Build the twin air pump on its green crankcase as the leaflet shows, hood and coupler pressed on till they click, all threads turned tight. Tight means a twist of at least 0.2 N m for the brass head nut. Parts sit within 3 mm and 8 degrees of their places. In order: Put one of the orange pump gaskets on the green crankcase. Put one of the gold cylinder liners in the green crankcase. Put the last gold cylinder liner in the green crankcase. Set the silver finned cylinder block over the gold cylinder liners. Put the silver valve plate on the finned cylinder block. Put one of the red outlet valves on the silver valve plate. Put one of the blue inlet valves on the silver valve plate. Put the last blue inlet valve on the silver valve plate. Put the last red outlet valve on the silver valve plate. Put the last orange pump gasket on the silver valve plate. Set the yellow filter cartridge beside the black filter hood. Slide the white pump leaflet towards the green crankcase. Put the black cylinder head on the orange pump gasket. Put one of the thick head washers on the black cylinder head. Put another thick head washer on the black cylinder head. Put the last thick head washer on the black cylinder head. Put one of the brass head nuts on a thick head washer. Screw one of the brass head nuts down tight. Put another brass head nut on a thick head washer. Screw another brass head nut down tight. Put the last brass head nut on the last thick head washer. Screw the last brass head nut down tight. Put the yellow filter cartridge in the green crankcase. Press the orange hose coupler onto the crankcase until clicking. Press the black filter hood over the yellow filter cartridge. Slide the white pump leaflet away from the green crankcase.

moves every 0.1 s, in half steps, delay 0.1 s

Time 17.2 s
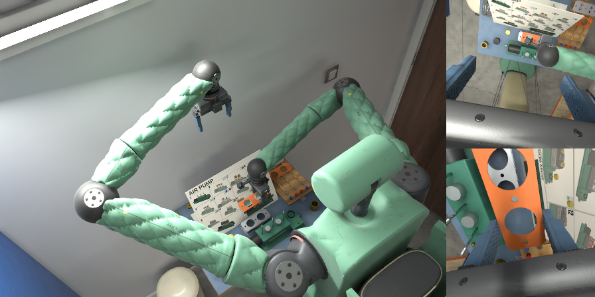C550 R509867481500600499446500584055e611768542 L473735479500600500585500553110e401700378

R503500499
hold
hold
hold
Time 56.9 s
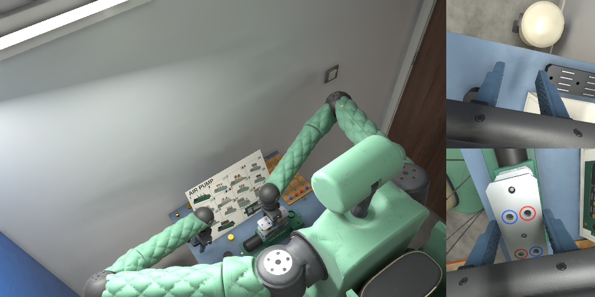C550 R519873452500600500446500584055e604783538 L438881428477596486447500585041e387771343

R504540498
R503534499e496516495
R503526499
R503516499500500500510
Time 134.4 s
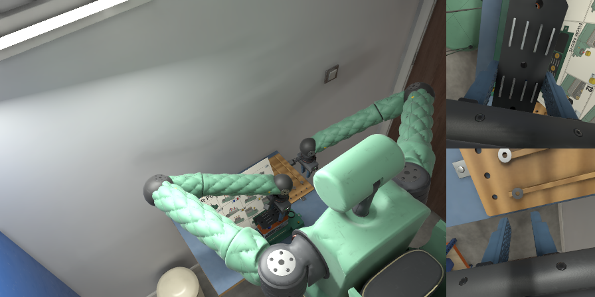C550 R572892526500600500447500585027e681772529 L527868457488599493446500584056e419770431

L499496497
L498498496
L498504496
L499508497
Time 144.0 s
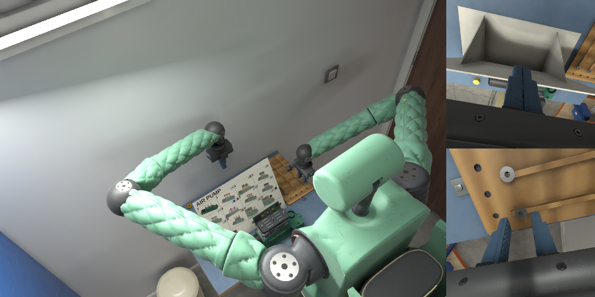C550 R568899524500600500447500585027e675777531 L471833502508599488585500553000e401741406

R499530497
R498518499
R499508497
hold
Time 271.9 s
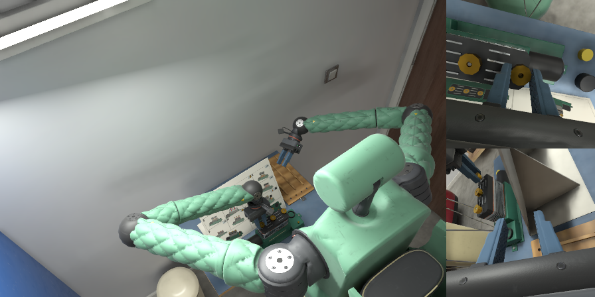C550 R539860520447550431452550572035e683795522 L510873446515596477415500447025e400780397

hold
L499500497500500500510
L499500497500500500509
hold
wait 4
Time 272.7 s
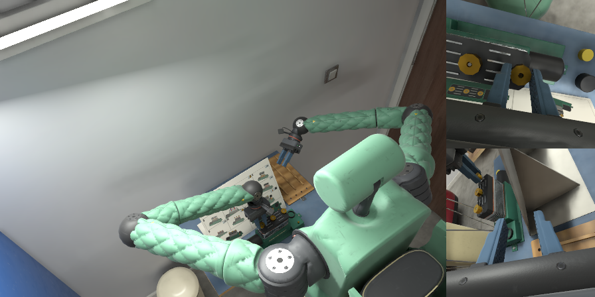C550 R539860520447550431452550572035e683795522 L510873446515596477415500447025e400780398

hold
L501496496503500502500
L501498496512500508500
L499500497518500512500
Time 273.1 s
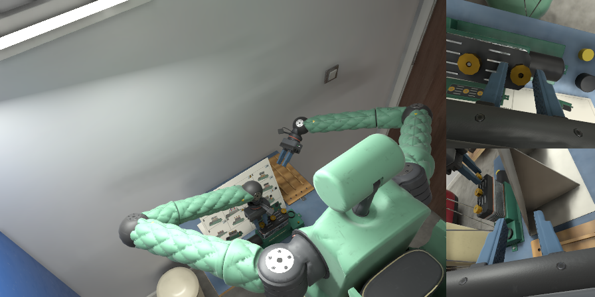C550 R539860520448550431452550572035e683795522 L510873446515596477415500447034e400780398

L499500497523500516500
L498498499526500515500e503494509
L498498499523500513500
L498498499515500510500
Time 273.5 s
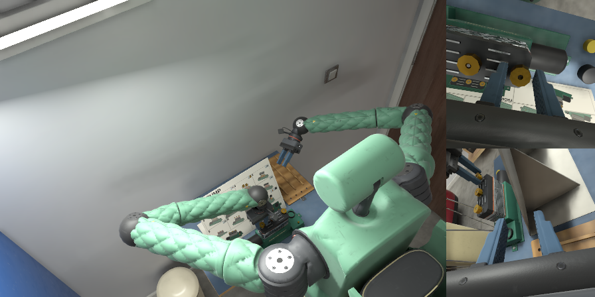C550 R539860520447550431452550572035e684795522 L510873446505600493415500447034e400779399

L499498497508500506500
hold
hold
L499498497500500500496
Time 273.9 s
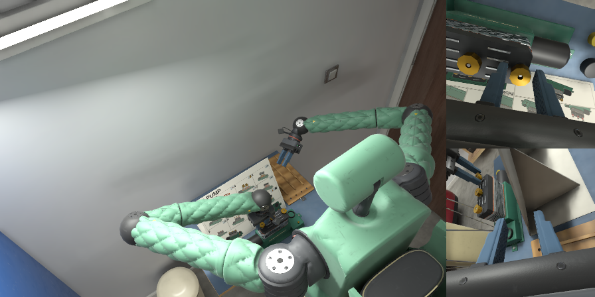C550 R539860520447550431452550572035e683795522 L510873447500600500415500447034e401780399

hold
L499498497500500500496
L499498497500500500496
hold
L501498496500500500496
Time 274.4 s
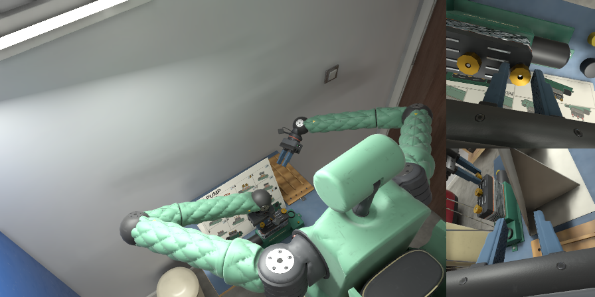C550 R539860520447550431452550572035e683795522 L510873447500600500415500447030e401780399

L501498496500500500496
hold
L499498497500500500496
L499498497500500500505
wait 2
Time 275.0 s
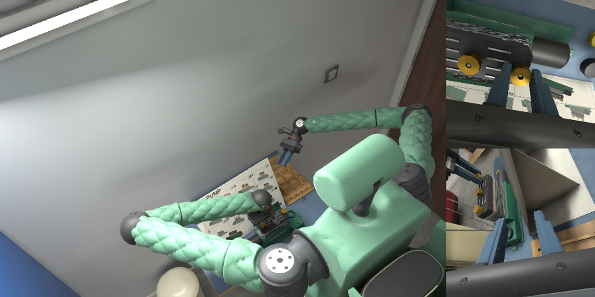C550 R539860520448550431452550572035e683795522 L510873447500600500415500447025e401780399

L499498497500544500490
L499498497500588500500e506456531
L499498497500604500500e508440539
L499498497500606500500e510442538
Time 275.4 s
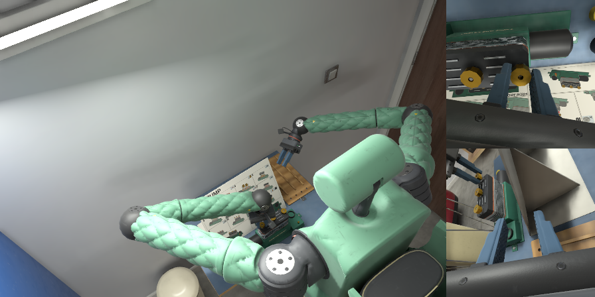C550 R539860520447550431452550572035e683795522 L510873447500600500401500484025e401776402

L499498497500608500500e514440541
L501498496501606498500e516438540
L501498496500606500500
L501498496500608500500e519440539
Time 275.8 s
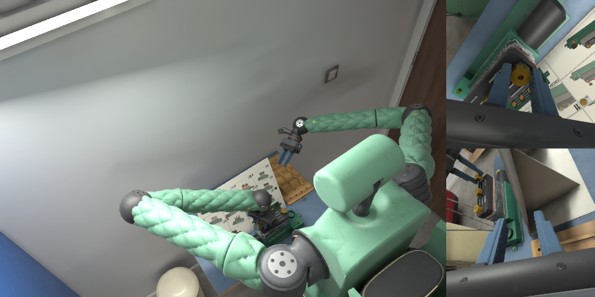C550 R539860520448550431452550572035e683795522 L510873447500600500424500566025e405760413

L501498496500608500500e523438542
L501498496500608500500e529432546
L501498496500606500500
L501498496500606500500e540432548
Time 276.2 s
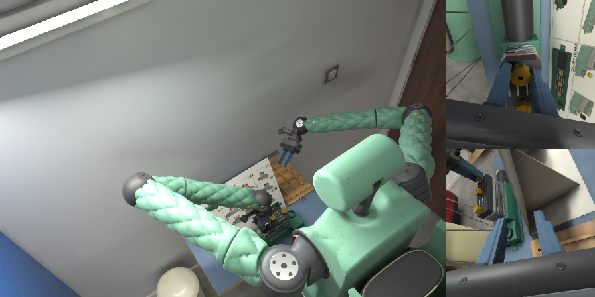C550 R539861520448550431452550572035e683795522 L510873447500600500483500599025e409750419

L501498496500608500500
L501498496500608500500e552434552
L501498496500608500500e556430552
L501498496500608500500
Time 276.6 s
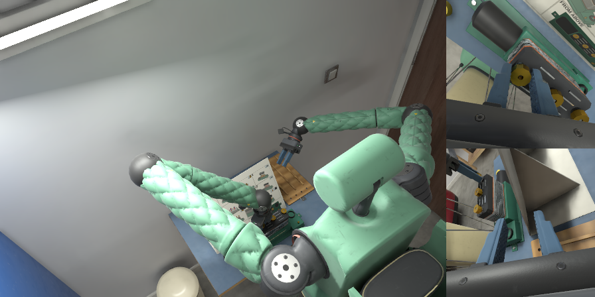C550 R539860520448550431452550572035e683795522 L510873447500600500566500575025e420732432

L501498496500606500500e570430554
L501498496500606500500e567442547
L501498496500608500500e543468529
L501498496500606500500e515490510
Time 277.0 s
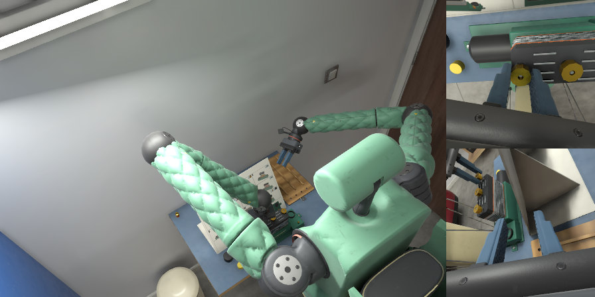C550 R539860520447550431452550572035e683795522 L510873447500600500599500517025e430722439

L501498496500608500500e504498505
L501498496500608500500e504500505
L501498496500608500500e506500506
L501498496500600500500e504496505
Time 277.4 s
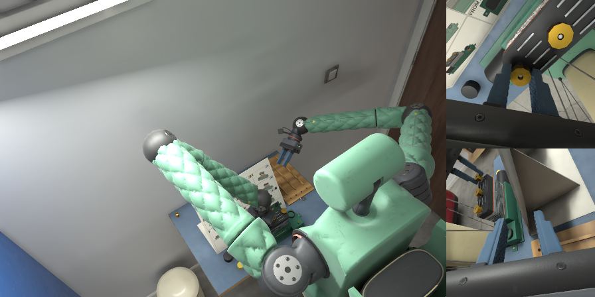C550 R539860520448550431452550572035e683795522 L510873447500600500582500443025e431721440

L501498496500564500500
L501498496500526500510e505498503
L501498496500504500507
hold
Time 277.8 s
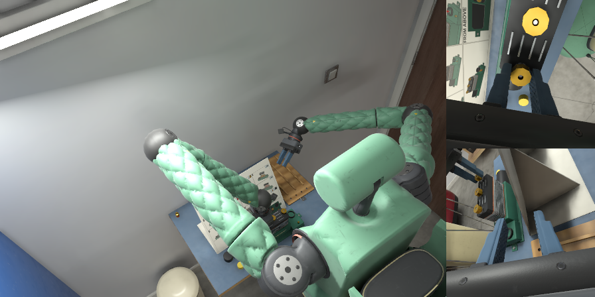C550 R539860520447550431452550572035e683795522 L510874447500600500554500416025e432721440

hold
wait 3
L499498497
hold
hold
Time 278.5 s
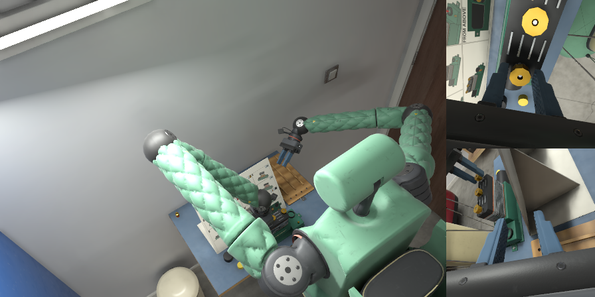C550 R539860520447550431452550572035e683795522 L510873447500600500554500416032e432721440

L499498497500454500500
L499498497500410500500
L497500493501392498500e433570450
L498498496501392498500
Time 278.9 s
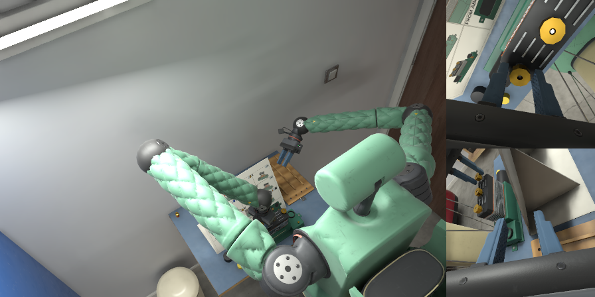C550 R539860520447550431452550572035e683795522 L510873447500600500589500454032e421731432

L499498497500388500500
L501500498500390500500e457570457
L502500497500388500500
L501498498500388500500
